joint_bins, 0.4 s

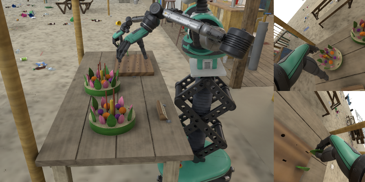R joints 91 61 -93 74 74 -51 2, 622 -436 87, -3 -27 -96, 97 21 -9, 3, tips 15 37 124, 23 55 125, 6 55 125, -10 42 59, -22 40 54. L joints 83 113 -52 136 86 -78 47, 349 400 281, -1 0 -100, -94 -34 0, 96, tips 15 12 123, 21 -106 124, 4 -106 125, -13 -107 122, -28 -104 102. Torso joints 260. Base. Camera 168 1365 612, 15 -88 -45, -99 -17 0

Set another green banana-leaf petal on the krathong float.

161 131 132 151 112 78 174 0 128 128 128 128 128 128 128 128 128 128 128 128 128 128 128 129 128 130 127 129 127 128 255 128 128 128 128 128 128 128 128 128 128 128 128 128 128 128 126 128 128 128
